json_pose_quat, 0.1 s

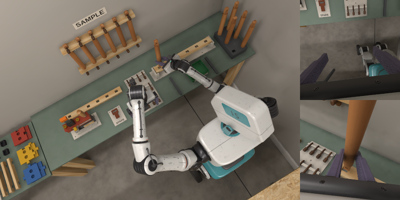R 725 24 201, 78 25 -57, 31 -95 1, 31. L 382 303 485, 0 0 -100, 0 -100 0, 128. Base. Camera 13 348 1631, 33 -8 -94, -53 -84 -12
{"right": {"position": [0.725, 0.024, 0.201], "rotation": [0.070, -0.876, -0.141, -0.456], "gripper": 0.031}, "left": {"position": [0.382, 0.303, 0.485], "rotation": [0.000, -1.000, 0.000, 0.000], "gripper": 0.128}, "base": [0.000, 0.000, 0.000]}

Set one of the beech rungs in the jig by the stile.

{"right": {"position": [0.727, 0.029, 0.201], "rotation": [0.073, -0.875, -0.140, -0.457], "gripper": 0.000}, "left": {"position": [0.381, 0.303, 0.485]}}
